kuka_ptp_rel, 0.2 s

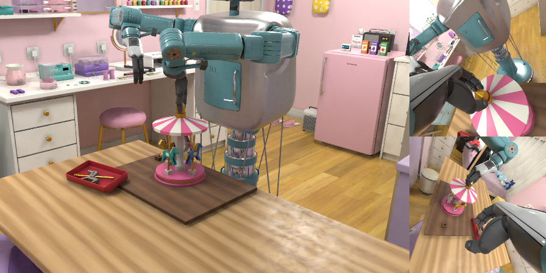R joints 110 39 -90 108 92 -58 14, 492 -65 287, 0 0 -100, 54 84 0, 45, tips 15 17 124, 23 77 126, 7 77 125. L joints 103 30 -92 59 129 -101 -100, 523 195 246, 0 0 -100, 69 72 0, 24, tips 15 -28 124, 24 -67 125, 7 -67 125. Torso joints 271. Base. Camera 1352 1146 587, -66 -67 -33, -72 70 2

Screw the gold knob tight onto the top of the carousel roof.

R: PTP_REL {A1 0.07, A2 -0.01, A3 0.02, A4 0.07, A5 -0.01, A6 -0.04, A7 0.09}
R: GRIP(44.9)
L: PTP_REL {A1 0.88, A2 7.37, A3 -0.80, A4 10.51, A5 0.30, A6 12.78, A7 16.06}
L: GRIP(28.9)
L: SET_thumb({thumb_x -0.2, thumb_y 2.4, thumb_z 0.1})
L: SET_index({index_x -0.1, index_y -1.8, index_z 0.1})
L: SET_middle({middle_x 0.0, middle_y -2.1, middle_z 0.2})
